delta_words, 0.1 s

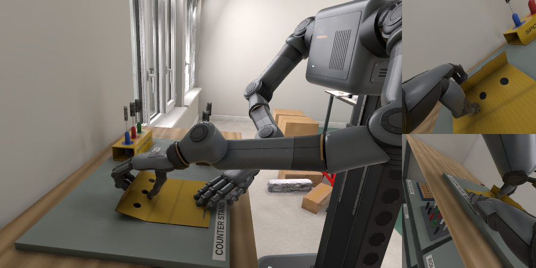R 101 402 575, -15 97 -18, -84 -22 -49, 28, tips 58 103 74, 33 142 97, 6 153 101, -22 144 97. L -144 337 551, -34 94 3, 93 35 -10, 44, tips 19 -15 123, 27 -74 101, 6 -76 107, -15 -73 102. Base. Camera 390, 1 32 95, 100 -4 0

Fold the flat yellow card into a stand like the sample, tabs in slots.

R right 1 down 12 away 1 tipaway 2 tipright 3 close 15t500500500i500499501m500485515r501495506 L right 3 down 8 near 3 tipright 1 open 4t500505500i500501500m500500500r500504498
